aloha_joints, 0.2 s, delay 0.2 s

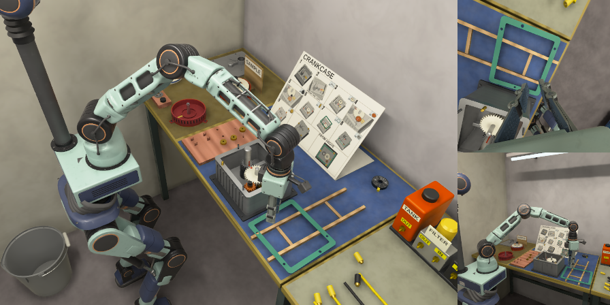R joints 34 45 -38 75 27 69 -19, 359 -491 116, -1 -1 -100, -81 -59 1, 28. Torso joints 333. Base. Camera -132 -1036 1061, 38 61 -70, 85 -53 0
[0.589, 0.791, -0.658, 1.301, 0.471, 1.202, -0.330, 0.20, 0.333, 0.000, 0.000, 0.000]

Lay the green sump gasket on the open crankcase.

[0.610, 0.833, -0.711, 1.289, 0.525, 1.196, -0.094, 0.20, 0.333, 0.000, 0.000, 0.000]
